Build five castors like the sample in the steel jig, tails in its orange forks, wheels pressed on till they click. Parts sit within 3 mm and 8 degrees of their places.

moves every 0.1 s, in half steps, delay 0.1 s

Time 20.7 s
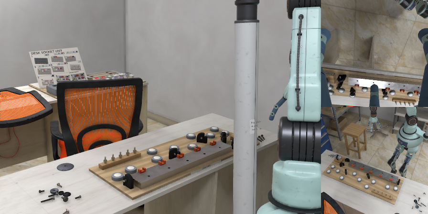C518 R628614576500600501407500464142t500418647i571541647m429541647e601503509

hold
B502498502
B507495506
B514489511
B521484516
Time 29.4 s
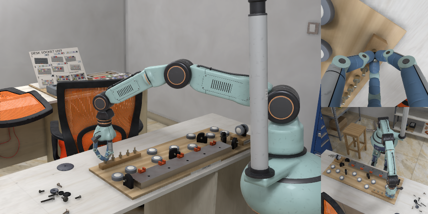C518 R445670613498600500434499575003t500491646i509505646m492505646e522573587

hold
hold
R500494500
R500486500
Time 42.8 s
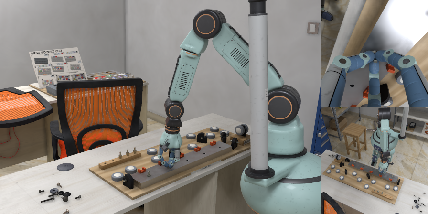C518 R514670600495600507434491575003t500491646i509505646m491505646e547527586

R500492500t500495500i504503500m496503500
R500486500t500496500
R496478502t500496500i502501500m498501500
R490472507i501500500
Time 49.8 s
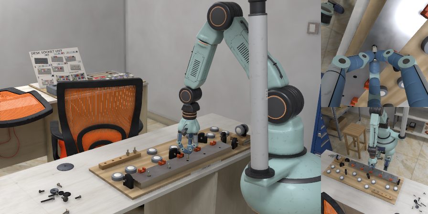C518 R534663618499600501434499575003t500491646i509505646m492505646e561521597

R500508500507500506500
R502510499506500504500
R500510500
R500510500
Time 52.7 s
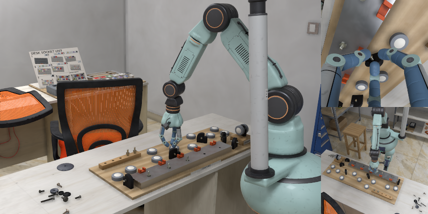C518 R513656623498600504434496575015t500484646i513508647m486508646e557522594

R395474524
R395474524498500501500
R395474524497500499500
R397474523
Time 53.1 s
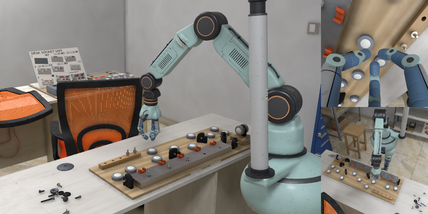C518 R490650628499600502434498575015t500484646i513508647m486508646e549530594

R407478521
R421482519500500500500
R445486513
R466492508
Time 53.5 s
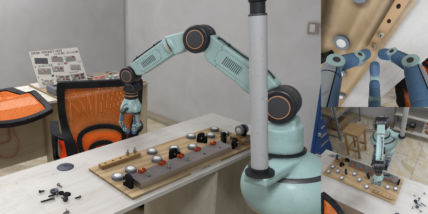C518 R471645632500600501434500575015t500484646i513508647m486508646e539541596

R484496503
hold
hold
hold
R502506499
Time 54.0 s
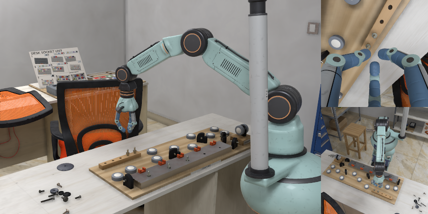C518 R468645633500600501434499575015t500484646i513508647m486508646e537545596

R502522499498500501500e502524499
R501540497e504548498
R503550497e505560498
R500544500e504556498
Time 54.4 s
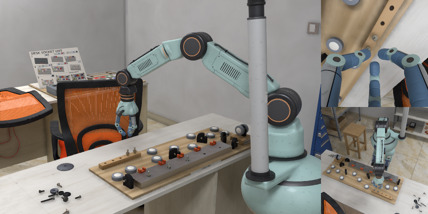C518 R468650633500600500434500575015t500484646i513508647m486508646e538550596

R499544503e502552499
R497538503e502548499
R499530503e504542498
R498518501e504532498
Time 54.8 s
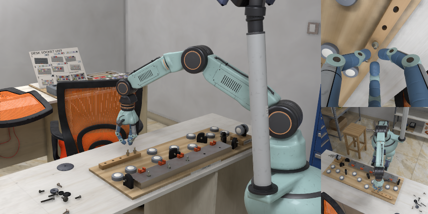C518 R468660633500600500434500575015t500484646i513508647m486508646e538562596

R498506501
hold
hold
hold
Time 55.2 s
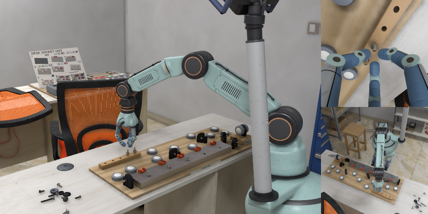C518 R468662633499600500434499575015t500484646i513508647m486508646e539566595

hold
R500510500
R500520500
R500528500502500499500
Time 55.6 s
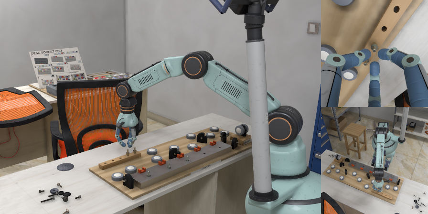C518 R468663633499600500434499575015t500484646i513508647m486508646e539566595

R502532499
R501528497
R500518500
R500510500
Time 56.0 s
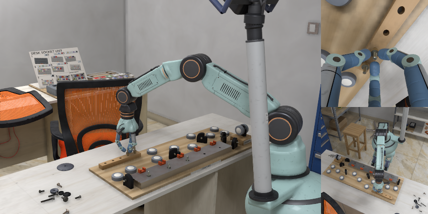C518 R468669633500600501434499575015t500484646i513508647m486508646e537569596

hold
hold
hold
Rt500505500i495497500m504498500
hold
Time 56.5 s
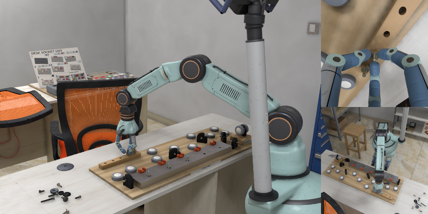C518 R468670633500600501434499575015t500484646i513508647m486508646e537569596

Rt500505500m504497500
Rt500505500i495497500m504497500
Rt500505500i495497500m504497500
Rt500501500i498499499m501499500
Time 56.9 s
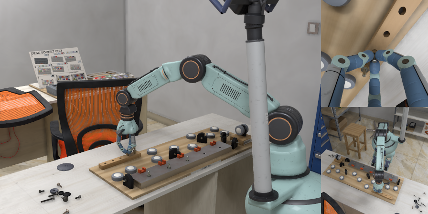C518 R468670633500600501434499575005t500490647i509505648m490506647e537569596

Rt500503498i494497496m505497497
Rt500505496i492495494m508495495
Rm507496495
Ri493496496
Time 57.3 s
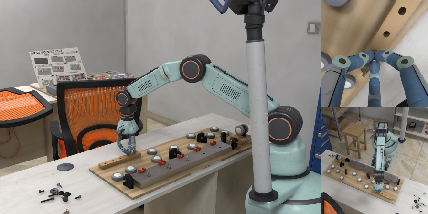C518 R468670633500600501434499575003t500490646i508504647m491505647e537569596

hold
hold
R500494500m506496497
R500486500
R500472500
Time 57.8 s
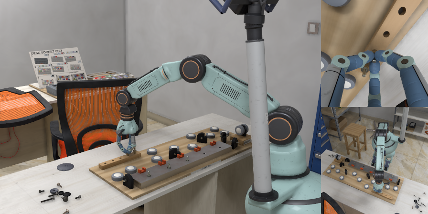C518 R468670633500600501434499575003t500490646i508504647m491505646e537569596

R503462501
R512454502
R522454501
R545458502
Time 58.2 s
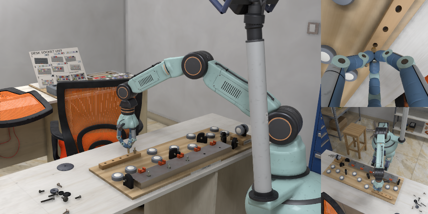C518 R469662633500600501434499575003t500491646i508504647m491505646e539565595

R567468504
R589476503
R599484503
R607490506
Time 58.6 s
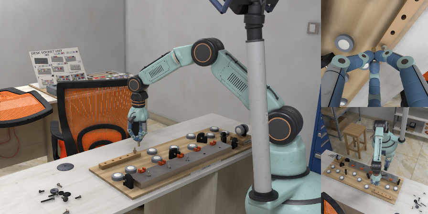C518 R483655633499600501434498575003t500491646i508504647m491505646e549551594

R609494505
R608496503
R608498503
R606500504
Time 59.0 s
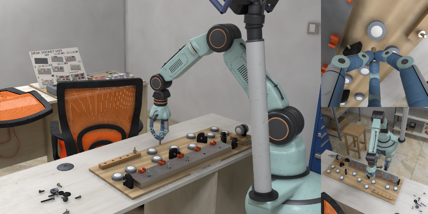C518 R507653634499600501434498575003t500491646i508504647m491505646e563539592

R605502505
R603508505
R596514504
R589522503
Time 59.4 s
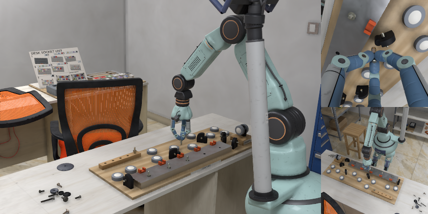C518 R530654635499600501434498575003t500491646i508504647m491505646e574531591

R584530503
R573530503
R560524502
R542516501
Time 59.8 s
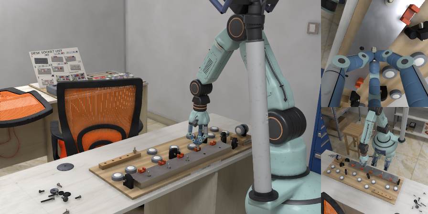C518 R549660636499600501434499575003t500491646i508504647m491505646e580530592

R527512501
hold
hold
hold
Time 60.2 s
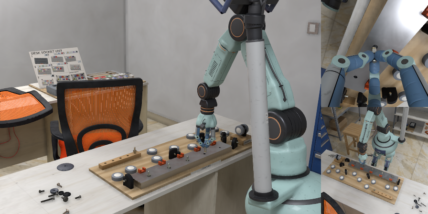C518 R555663636500600501434499575003t500491646i508504647m491505646e581530593

R500502500503500501500t500505498i494497497m507495496
R498506501506500504500
R498508501
R500510500
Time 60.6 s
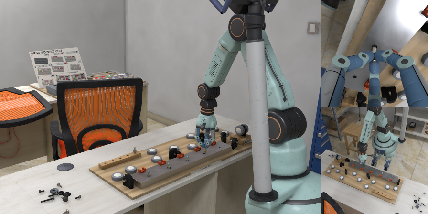C518 R555664636498600503434496575003t500491646i508504647m491505646e581530593

R500512500501500502500
R500512500
R500512500
R500512500
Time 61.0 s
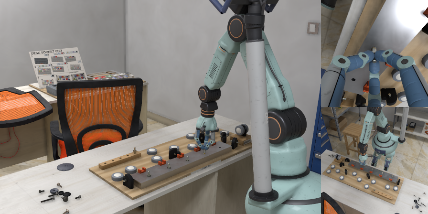C518 R555666636497600504434495575003t500491646i508504647m491505646e580530594

R500510500
R500510500
R500510500
R500512500
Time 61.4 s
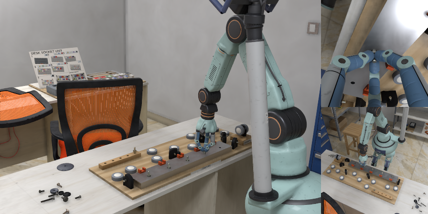C518 R555669636497600504434495575003t500491646i508504647m491505646e579532596

R500510500
hold
hold
hold
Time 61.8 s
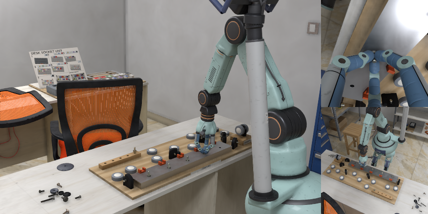C518 R555671636497600504434495575003t500491646i508504647m491505646e579533597

Rt500502499i497498498m503498498
Rt500501500i499500500m501500500
Rt500498500i502501500m498501500
R500498500t500496500i504502500m496502500
R500494500t500494500i506503500m495503500
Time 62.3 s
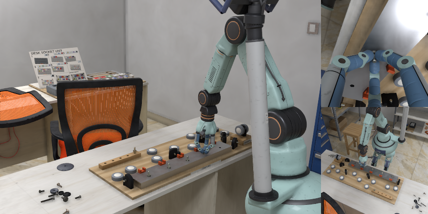C518 R555671636497600504434495575005t500490647i509505647m490506647e579533597

R498486501i505503500m496502500
R494476501i503502500m498501500
R485470500
R463472501
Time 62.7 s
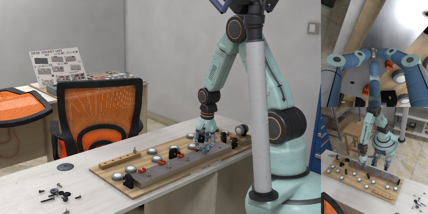C518 R554667636497600504434495575016t500484647i514508647m486508647e580531595

R440478502
R417486504497498499500
R399494505
R393500505
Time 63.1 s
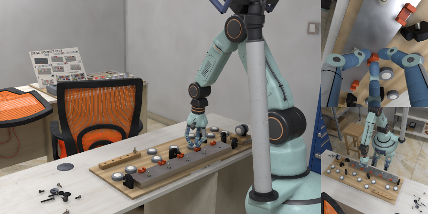C518 R542662637498600504434496575016t500484647i514508647m486508647e576532593

R391500506500500500500
R391500504498502501500
R391500504498500501500
R391500506
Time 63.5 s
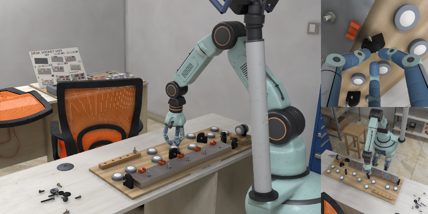C518 R518662638499600503434497575016t500484647i514508647m486508647e565539595

R393502505498500501500
R393502505
R397502504500500500500
R410502504500500500500
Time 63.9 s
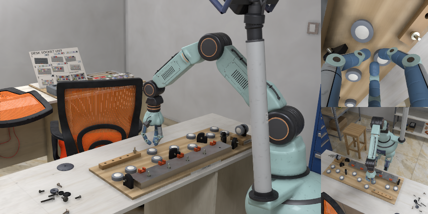C518 R494662639499600501434499575016t500484647i514508647m486508647e553550597

R427502503
R449502503
R470502502
R485502500
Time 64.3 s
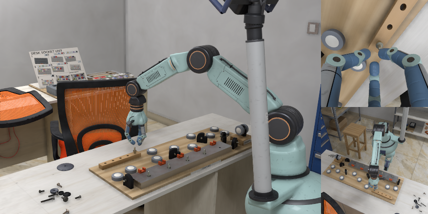C518 R477662639500600501434499575016t500484647i514508647m486508647e544561598

hold
hold
hold
R500506500
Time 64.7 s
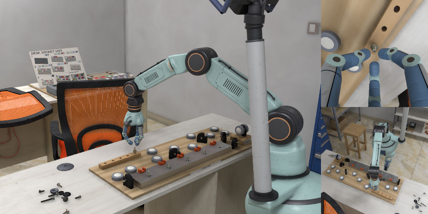C518 R476662639499600501434499575016t500484647i514508647m486508647e543563598

R500516500
R500526500
R500532500
R499528498
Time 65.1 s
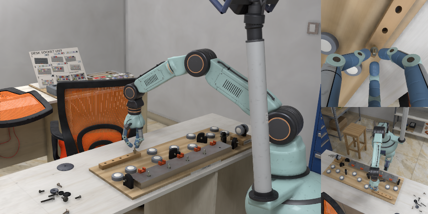C518 R475668639499600501434499575016t500484647i514508647m486508647e541565599

R501518497
R500508500
hold
R500500500
